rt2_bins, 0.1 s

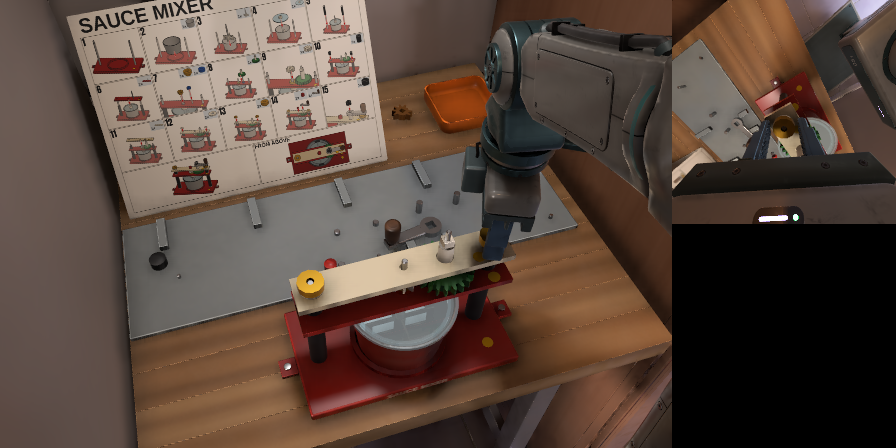R 379 -123 1063, 0 0 -100, -83 57 0, 37. Camera 60 196 1599, 59 -24 -77, -42 -91 -4

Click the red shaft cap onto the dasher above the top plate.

0 132 128 136 128 128 128 169
